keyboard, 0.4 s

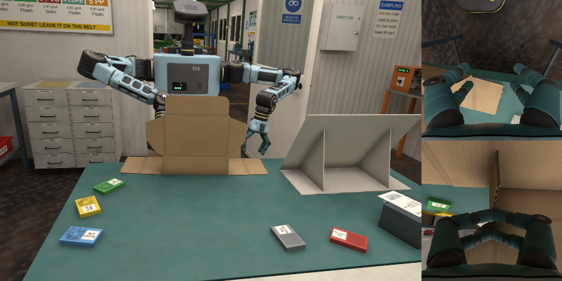R -154 413 984, 12 72 -68, 99 -1 16, 0, tips 19 -4 107, 19 7 108, -19 4 107, -19 -5 107. L 199 457 1185, -19 97 -12, 96 21 17, 69, tips 18 43 129, 19 -43 129, -19 -42 129, -19 42 129. Base. Camera 1347, 1 34 94, 100 -4 0

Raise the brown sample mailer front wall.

L> d5 r14 s51 k15 j1 x35 thumb 0 -14 -10 index 0 16 -9 middle 0 16 -9 ring 0 -17 -9
